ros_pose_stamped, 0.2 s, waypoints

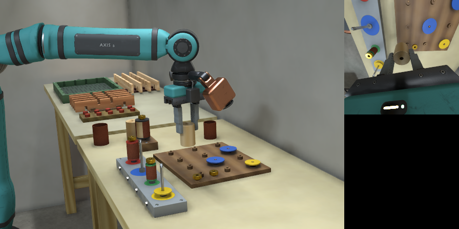R 617 -145 156, 0 0 -100, 92 38 0, 40. Camera 338 -1430 517, 18 95 -24, 98 -19 -5
pose: {position: {x: 0.6165, y: -0.1452, z: 0.1560}, orientation: {x: -0.556, y: -0.831, z: -0.002, w: 0.001}}
gripper: {position: 0.0395}

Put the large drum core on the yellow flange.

pose: {position: {x: 0.5506, y: -0.2427, z: 0.1731}, orientation: {x: -0.519, y: -0.855, z: 0.000, w: 0.001}}
gripper: {position: 0.0296}
